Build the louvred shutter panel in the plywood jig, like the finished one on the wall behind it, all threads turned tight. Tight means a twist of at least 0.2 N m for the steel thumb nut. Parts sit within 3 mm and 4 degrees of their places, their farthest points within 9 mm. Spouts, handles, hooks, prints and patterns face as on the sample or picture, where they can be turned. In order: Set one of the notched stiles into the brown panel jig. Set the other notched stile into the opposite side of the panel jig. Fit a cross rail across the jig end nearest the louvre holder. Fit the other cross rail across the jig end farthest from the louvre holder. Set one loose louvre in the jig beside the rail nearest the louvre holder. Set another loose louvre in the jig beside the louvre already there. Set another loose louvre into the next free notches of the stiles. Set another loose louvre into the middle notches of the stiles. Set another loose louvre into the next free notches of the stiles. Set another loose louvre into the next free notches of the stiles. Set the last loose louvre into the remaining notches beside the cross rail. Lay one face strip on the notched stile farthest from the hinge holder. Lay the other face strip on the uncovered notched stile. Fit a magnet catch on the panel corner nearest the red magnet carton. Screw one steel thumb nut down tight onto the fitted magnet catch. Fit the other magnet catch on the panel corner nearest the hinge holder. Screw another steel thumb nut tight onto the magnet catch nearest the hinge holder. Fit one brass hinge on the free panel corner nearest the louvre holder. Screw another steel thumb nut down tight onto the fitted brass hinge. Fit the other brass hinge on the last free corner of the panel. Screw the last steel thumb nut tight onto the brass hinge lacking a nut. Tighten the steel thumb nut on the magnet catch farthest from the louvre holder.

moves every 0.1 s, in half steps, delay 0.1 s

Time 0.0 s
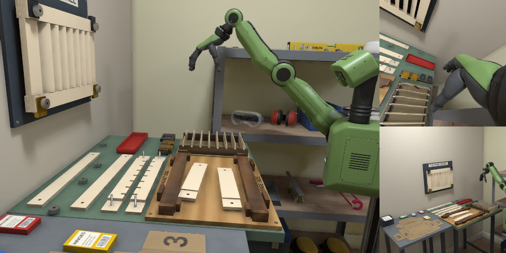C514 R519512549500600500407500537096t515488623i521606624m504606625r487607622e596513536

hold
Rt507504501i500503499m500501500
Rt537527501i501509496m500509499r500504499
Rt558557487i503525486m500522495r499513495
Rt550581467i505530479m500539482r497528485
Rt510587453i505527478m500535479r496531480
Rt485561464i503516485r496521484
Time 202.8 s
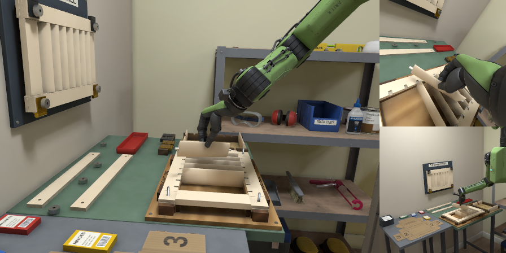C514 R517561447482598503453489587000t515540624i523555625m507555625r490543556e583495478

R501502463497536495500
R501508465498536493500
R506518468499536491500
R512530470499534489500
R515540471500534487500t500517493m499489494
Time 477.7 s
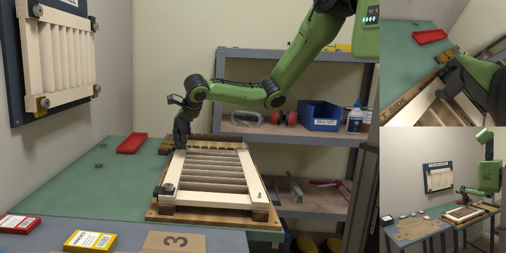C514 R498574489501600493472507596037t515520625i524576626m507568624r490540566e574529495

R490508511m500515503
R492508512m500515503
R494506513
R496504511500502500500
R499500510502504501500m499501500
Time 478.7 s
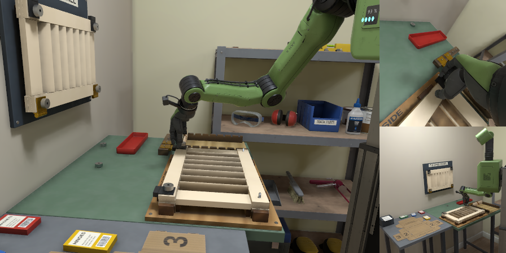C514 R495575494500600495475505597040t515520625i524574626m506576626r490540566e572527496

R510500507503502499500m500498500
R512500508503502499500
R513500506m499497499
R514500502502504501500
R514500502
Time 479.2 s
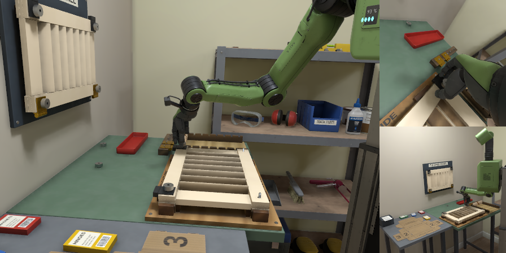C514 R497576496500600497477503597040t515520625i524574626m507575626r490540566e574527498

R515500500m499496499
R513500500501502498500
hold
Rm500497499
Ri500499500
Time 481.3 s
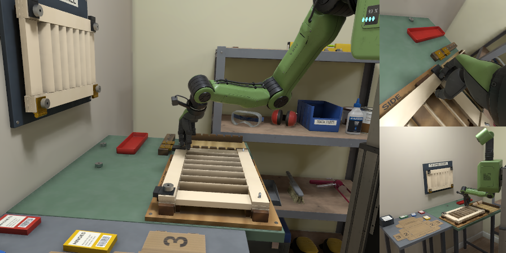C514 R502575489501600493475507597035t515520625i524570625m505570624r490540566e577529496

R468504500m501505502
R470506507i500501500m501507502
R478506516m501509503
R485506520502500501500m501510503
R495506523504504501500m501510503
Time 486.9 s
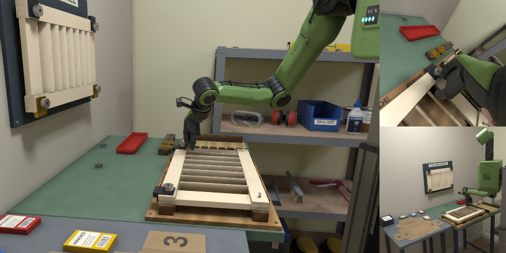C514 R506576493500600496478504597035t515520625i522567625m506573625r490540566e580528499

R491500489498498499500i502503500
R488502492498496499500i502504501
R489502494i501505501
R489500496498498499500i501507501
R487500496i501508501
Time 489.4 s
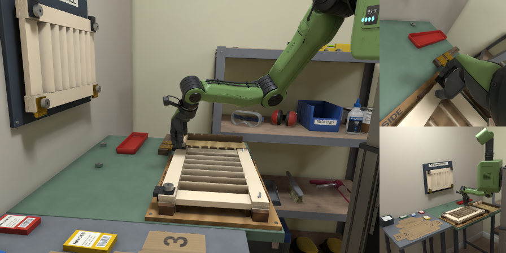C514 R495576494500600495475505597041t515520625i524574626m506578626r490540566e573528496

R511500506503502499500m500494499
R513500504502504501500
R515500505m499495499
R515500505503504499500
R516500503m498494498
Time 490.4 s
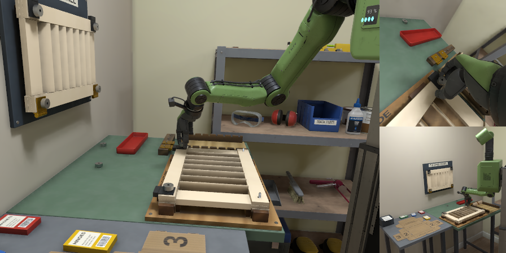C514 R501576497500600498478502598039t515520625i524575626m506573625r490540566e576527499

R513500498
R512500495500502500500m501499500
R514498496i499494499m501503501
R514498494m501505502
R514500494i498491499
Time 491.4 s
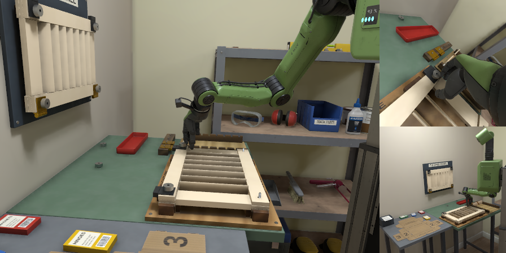C514 R506576495500600498479502598038t515520625i523574625m507573626r490540566e580527500

R499498485498498499500i500494499
R499498485497498501500
R494498487497496501500i501499499
R491500489i501501500
R490500491498498499500i501503501
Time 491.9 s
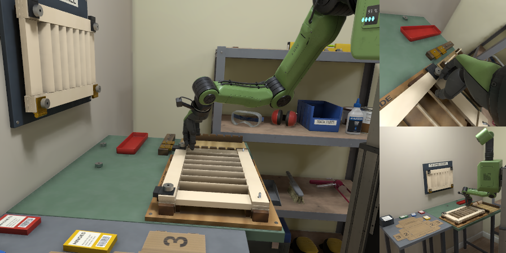C514 R506576492500600496477504597035t515520625i523566624m507573626r490540566e580528499

R490500491498498499500i501505501
R490500493498496499500i501506501
R487500494i501507501
R487500496497498501500i502507501
R486502498i502508501
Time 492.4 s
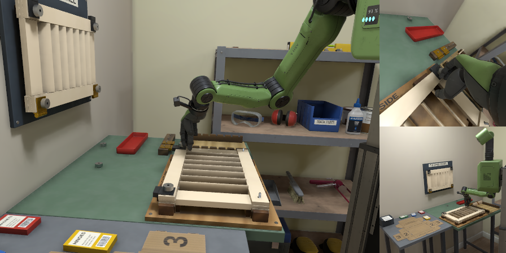C514 R504576490501600494476506597036t515520625i523569625m507573626r490540566e578529497

R486502498498498499500i502508501
R485502500i501509501
R484502499498496499500m500503500
R483502501i501508501
R484504503i501507501m501506502
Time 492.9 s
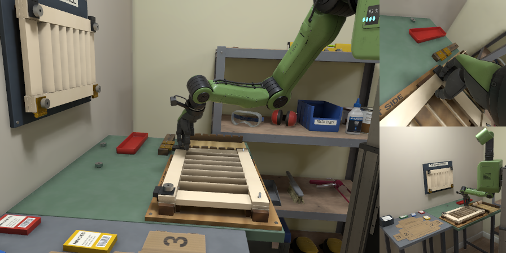C514 R501575489501600493474507596036t515520625i524574625m506569624r490540566e576529496

R484504503499498502500i500503500m501508502
R485504501i499499500m501510503
R486504504500498500500i499495499m501512503
R486506504m501513504
R487506506i500497500m501514504
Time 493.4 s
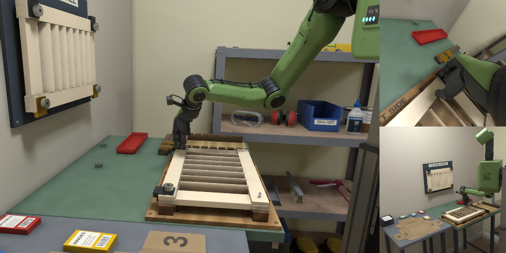C514 R497575489501600493473507596037t515520625i524576625m506568623r490540566e574529495

R491506510m501515503
R494506513i500499500m501514503
R497506516502502501500m500512502
R498504514
R498504512
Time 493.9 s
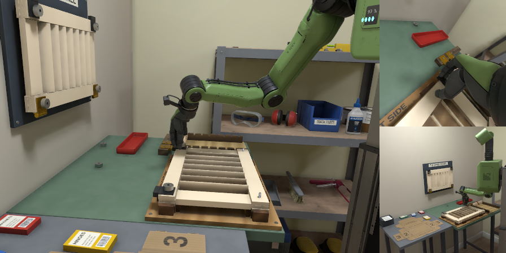C514 R495576492500600494473506596042t515520625i524573625m508581627r490540566e573528495

R499500508502502501500m499497500
R504500508503504499500m499492499
R508500509503504499500m500491498
R507500511m500493498
R510500509502502501500m500494498
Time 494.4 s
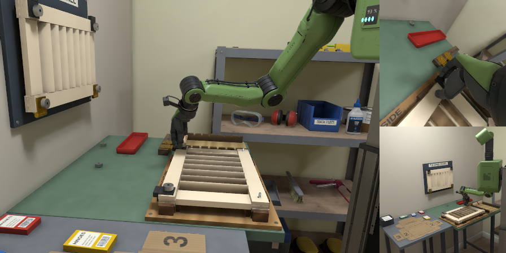C514 R496576494501600495475505597040t515520625i524573625m507577626r490540566e573528496

R510500507502504501500m499495499
R513500504
R514498502m499495499
R514498502503502499500m499494499
R515500500
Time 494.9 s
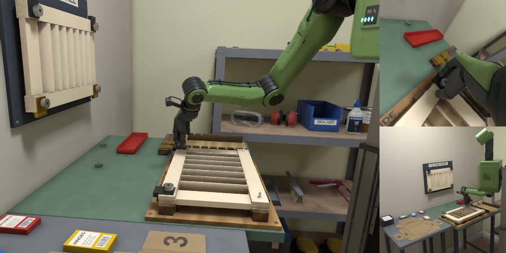C514 R498576496500600497477503597040t515520625i524573625m507576626r490540566e574527498

R515500500500504500500m498493499
R515500499
R513498498500502500500m499493498
R513498498m500494498
R515500499i499497500
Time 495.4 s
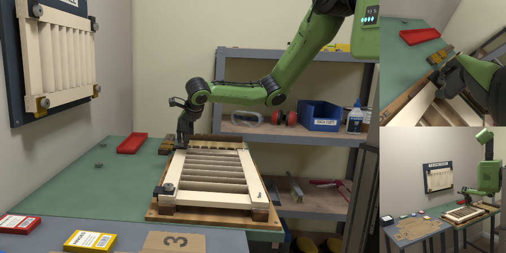C514 R501576497500600498479502598039t515520625i525576626m505571625r490540566e576527499

R515500499500502500500i498495500m501498500
R515500499m501502501
R514500496i498492499m501504501
R513500494i498491499m500504501
R508498488i499491499
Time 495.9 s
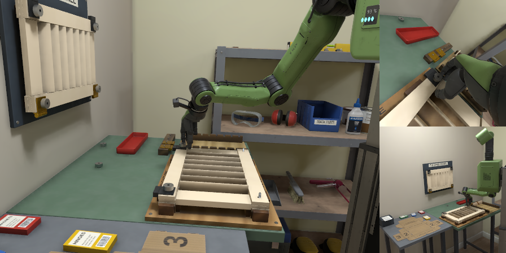C514 R504576497500600498480502598038t515520625i523576626m506571625r490540566e579527500

R506498487498498499500i500493499
R506498487m500501500
R507498485498498499500i500491498
R505498485
R499498485497498501500i500491498
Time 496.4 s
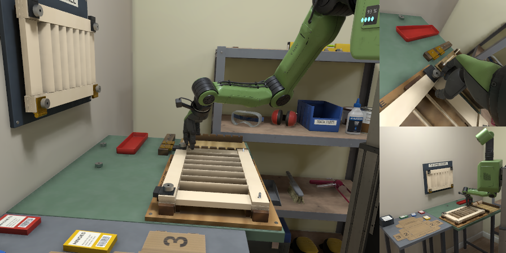C514 R507576495501600497479503598038t515520625i523573625m506573625r490540566e580528500

R494500486498496499500i501498500
R494500487498496499500i501501500
R493500489497498501500i501503501
R490500486497498501500i501503501
R485500487498496499500i502503501
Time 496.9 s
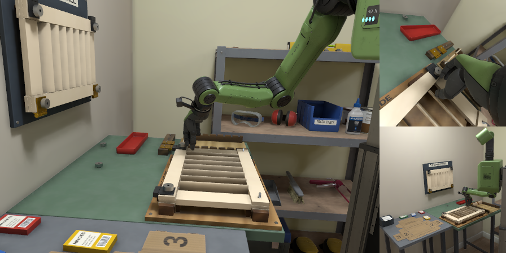C514 R506576492501600495478505597036t515520625i522569625m506573625r490540566e580528499

R482500490498496499500
R481500494497496501500i503503501
R480502496497496501500i503505501
R487502496i502506501
R489502496497498501500i502508501
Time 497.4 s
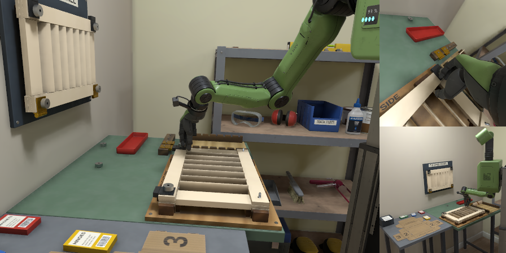C514 R503576490501600494476506597036t515520625i524568625m506573625r490540566e578529497

R485502500i501508500
R484502499500496500500i501508500
R480502498i501509501m502501501
R478502497497496501500i502510502m502502501
R477504499i501509501
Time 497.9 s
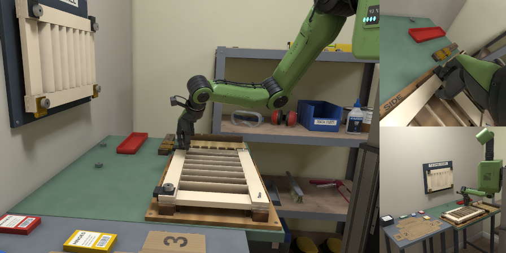C514 R501575489501600493474507596036t515520625i525573625m505569624r490540566e576529496

R483506501i500502500m502506502
R487504502i499496500m502508503
R488504505500498500500i499495500m502510503
R487506508i499496500m501511503
R487506508m501513503
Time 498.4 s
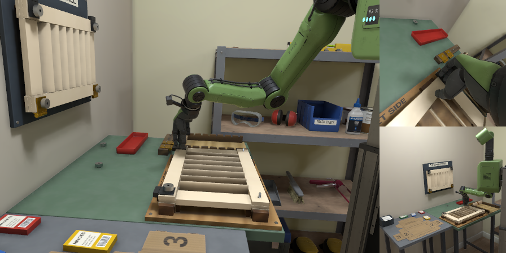C514 R497575490501600493473507596036t515520625i524575626m507566624r490540566e574529495

R486504510m501516504
R492506512500500500500m501513503
R498506514502502501500m500514503
R501504515
R503500511502502501500m499502500
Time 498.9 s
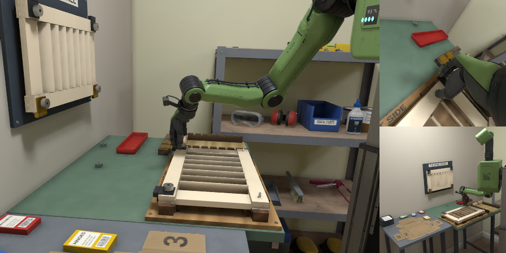C514 R495576492501600494473506596043t515520625i524574626m508582627r490540566e572528495

R501500509502504501500m499495499
R501500509m499491498
R501500509
Rm500493499
R502498501500500500500m500495499
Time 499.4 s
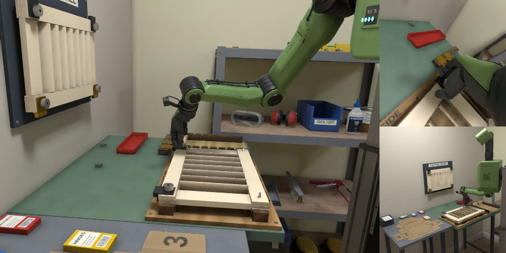C514 R495576495500600495475505597040t515520625i524574626m507576626r490540566e573527496

R503498499m499495499
hold
hold
R500498500m500495498
R493498502
R487498506m500495498
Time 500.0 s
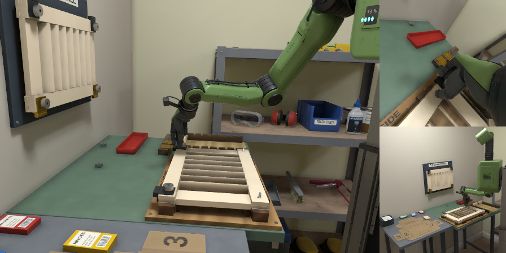C514 R495576495500600495475504597039t515520625i524574626m506574625r490540566e573527496

R498500514502504501500
R512500521504506499500m500502501
R526500519504506499500
R529500514504506501500m500503501
R519500506
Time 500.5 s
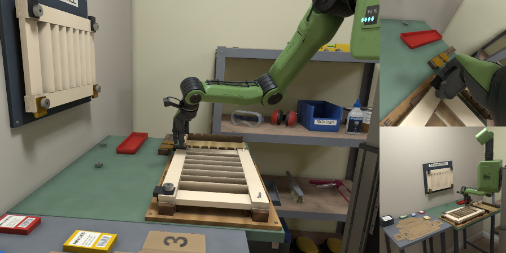C514 R497576499500600498479502598038t515520625i524574626m506572625r490540566e573526498

hold
hold
hold
R501498496
R502498492
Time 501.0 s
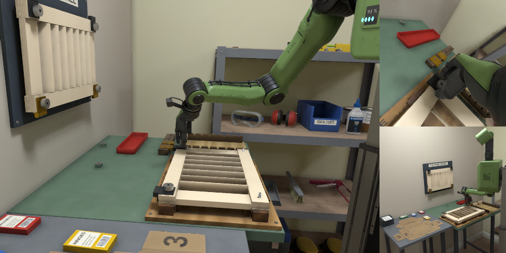C514 R499576500500600499480501598038t515520625i524574626m506573625r490540566e575526499

R504498489498498499500
R504498489498496499500
R506500494
R511500497500500500500
R513500498
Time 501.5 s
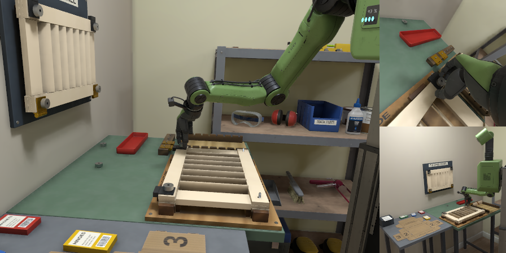C514 R500576497500600498478502598039t515520625i524574626m506573625r490540566e576527499

R511500497
R511500497i499498499
R511500497i499496499
R512500495
R513500494i499494499
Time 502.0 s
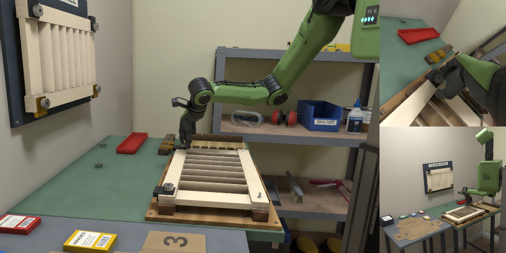C514 R503576497500600499478501598040t515520625i524577626m506573625r490540566e578527500

R513500492i499492499
R512498489
R509498490i500493499
R507500490i500492499
R502500488498498499500
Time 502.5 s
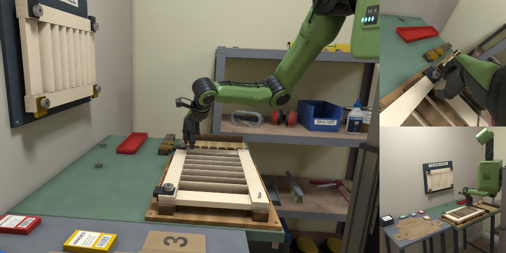C514 R506576496500600498479502598039t515520625i523575625m506573625r490540566e580527501

R499498485i500494499
R496498486498498499500i500499500
R495500488498498499500i500501500
R495500488497498501500i501502501
R494500487497496501500
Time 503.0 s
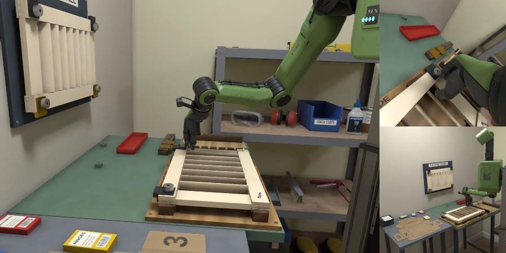C514 R507576493501600496478504597037t515520625i522571625m506573625r490540566e580528499

R489500488i502500500
R483502488497496501500i502499500
R480502489497496501500
R498502499500500500500
R500502500i504497500
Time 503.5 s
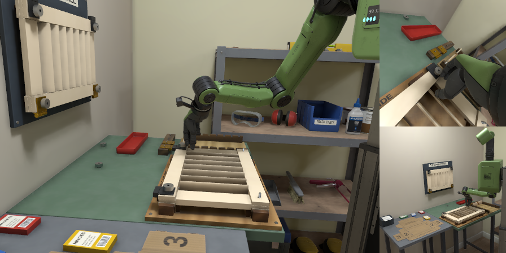C514 R506575492501600495477505597039t515520625i521574626m506573625r490540566e580529498

Ri503497499
Ri503498499
hold
hold
R501502496499498502500i502498500
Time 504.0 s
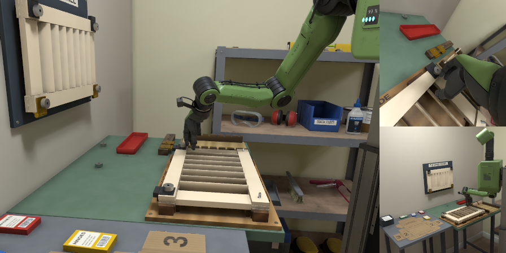C514 R507576492501600496478504597038t515520625i524573625m506573625r490540566e580529499

R508502496
R507502498
R503500503500500500500i499500500
R498500518504502501500i498501500
R495502534506504500500
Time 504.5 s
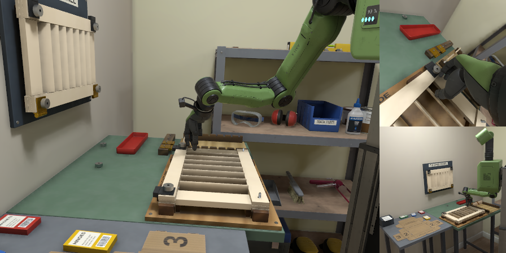C514 R508576492500600496478504597038t515520625i525572625m506573625r490540566e582528500

R483502539506506500500
R471502531504504501500
R462500515
R461498504498498499500
R473496498
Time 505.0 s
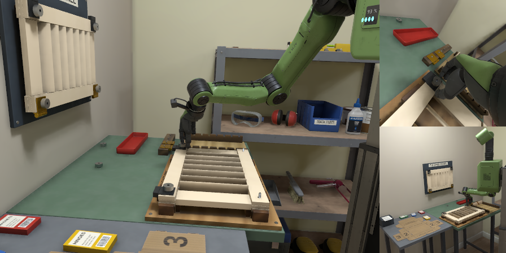C514 R501576500500600500480500598038t515520625i524573625m506573625r490540566e578526501

R490498499
hold
hold
R500502500499496504500t500504499i500497500m500496500
R498506499499492504500t500505499i500499500m500499500
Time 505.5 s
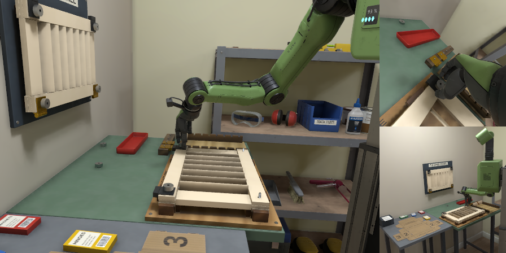C514 R499576500500600499479501598038t515520625i524573625m506573625r490540566e575526499

R498506499502482501500t500509499i499498500m500497500r500500498
R500502500504474495500t499500500i500501500m500500501r499500500
R499500497505470491500t500503500i500498500m500497500r500500499
R499500497506468489500t500506499i500496500m500496499r500501498
R499500497506468489500t501510498i499494499m500494498r500500497
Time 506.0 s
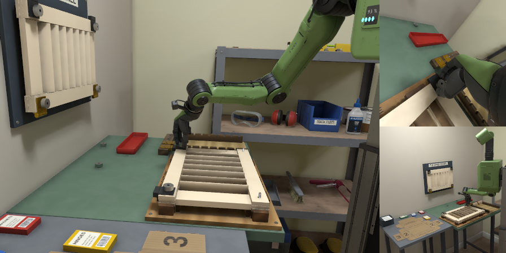C514 R499577500503600502459500591029t515526624i524570625m506569625r490540565e577526501

R499500497507468492500t500497500i500500501m500501500r500500502
R498500499507470492500t499495501
R498500499507470492500i501503501
R499502497506476494500
R499502497504482495500t499500500
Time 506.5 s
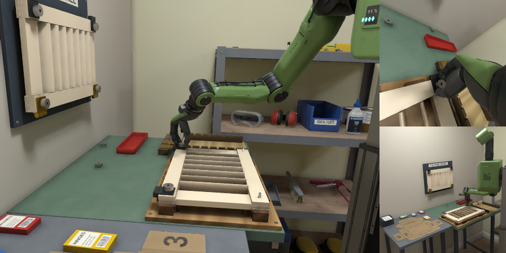C514 R499577500510599510435499576030t515523625i523569626m506569625r490541566e579525504

Rt500501500
R499502497501498498500
Ri500501500
hold
R500502500t500505500i500496500m500496500
Rt500506500i500495500
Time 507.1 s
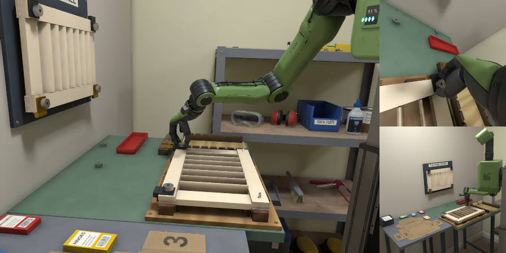C514 R498577499511599512431499572030t515524625i523569625m506569625r490541566e580525504

R500504500t500506500i500495500m500495500
Rt500500499i500494499m500495500
Ri500494500m500495500
Ri500495500m500495500
Ri500501500m500495500
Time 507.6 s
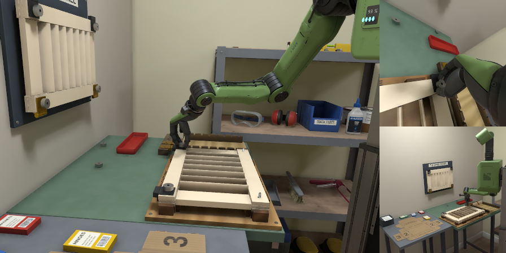C514 R498577499511599512431499572021t514525624i524561625m506562625r490541566e580525504

Rt501507499i500497499m500498499
Rt502521494i499491497m500493496r500500497
Rt504533488i498484494m499487492
Rt505535485i497483493m499484492r500500497
Rt505535486i496482493m499484492r500500497
hold
R498502499500500500500r500500497
